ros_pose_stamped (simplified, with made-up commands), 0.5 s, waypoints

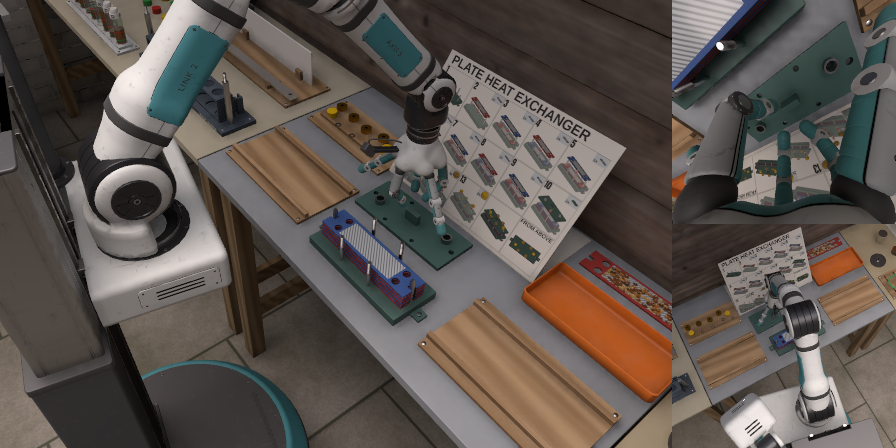R 573 11 93, -1 0 -100, 97 24 -1, 37, tips 0 -25 147, 113 -37 129, 17 23 147, -16 21 147, -113 -37 129. Base. Camera 50 -701 886, 31 63 -71, 90 -43 2
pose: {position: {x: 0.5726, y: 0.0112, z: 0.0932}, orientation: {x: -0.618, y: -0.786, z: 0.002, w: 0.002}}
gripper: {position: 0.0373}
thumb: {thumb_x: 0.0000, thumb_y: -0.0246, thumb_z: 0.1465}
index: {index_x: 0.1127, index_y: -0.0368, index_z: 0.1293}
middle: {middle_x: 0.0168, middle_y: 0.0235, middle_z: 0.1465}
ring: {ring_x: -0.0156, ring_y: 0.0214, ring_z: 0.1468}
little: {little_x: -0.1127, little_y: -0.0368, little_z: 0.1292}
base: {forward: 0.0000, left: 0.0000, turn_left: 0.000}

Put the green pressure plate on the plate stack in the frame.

pose: {position: {x: 0.5882, y: 0.0190, z: 0.0708}, orientation: {x: -0.618, y: -0.786, z: -0.002, w: 0.001}}
gripper: {position: 0.0191}
thumb: {thumb_x: 0.0000, thumb_y: -0.0183, thumb_z: 0.1450}
index: {index_x: 0.1122, index_y: -0.0363, index_z: 0.1293}
middle: {middle_x: 0.0110, middle_y: 0.0158, middle_z: 0.1452}
ring: {ring_x: -0.0110, ring_y: 0.0149, ring_z: 0.1453}
little: {little_x: -0.1130, little_y: -0.0368, little_z: 0.1293}
